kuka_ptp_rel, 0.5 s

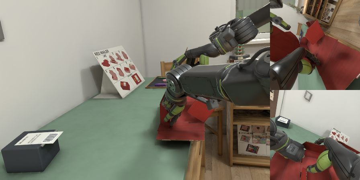R joints 62 11 -88 118 5 -110 103, 430 36 959, 36 8 -93, 92 -21 34, 83, tips 15 2 125, 26 98 125, 14 100 125, -10 40 66, -22 39 59. L joints 47 43 -70 96 -103 38 112, 491 94 825, 49 -9 -87, 14 99 -2, 0, tips 4 -49 120, 26 -50 125, 0 -74 131, -10 -43 56, -22 -42 50. Torso joints 452. Base. Camera 327 802 1132, 35 -90 -25, -94 -34 -10

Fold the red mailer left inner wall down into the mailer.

R: PTP_REL {A1 2.58, A2 -3.30, A3 1.54, A4 -3.57, A5 2.79, A6 2.47, A7 -5.55}
R: GRIP(69.8)
R: SET_index({index_x 0.3, index_y 2.0, index_z -0.3})
R: SET_middle({middle_x -3.8, middle_y -5.7, middle_z -1.2})
L: PTP_REL {A1 -0.29, A2 0.36, A3 0.46, A4 2.23, A5 -0.90, A6 -0.47, A7 1.25}
L: SET_thumb({thumb_x -0.8, thumb_y -0.1, thumb_z -0.8})
L: SET_index({index_x 0.1, index_y 1.2, index_z -1.0})
L: SET_middle({middle_x 0.5, middle_y -7.2, middle_z 3.9})
SET_base({forward 0.5, left -0.6, turn_left 0.00})
